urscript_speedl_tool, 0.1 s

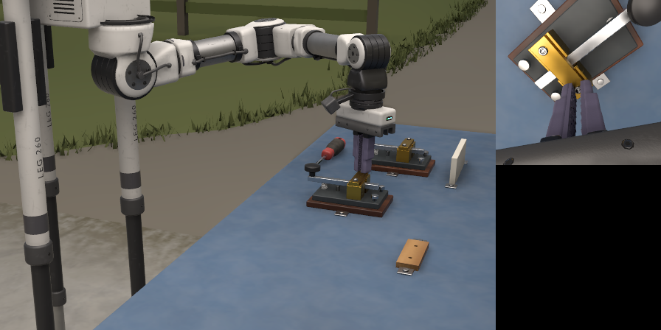R 227 451 1386, 0 100 0, -67 0 74, 7. Base. Camera 1375, 0 31 95, 100 0 0

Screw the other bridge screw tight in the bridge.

speedl(in_tool([0.003, 0.002, 0.001, -0.01, 0.01, 2.09]), a=5)
rq_move(254)
set_base([0.000, 0.000, 0.00])
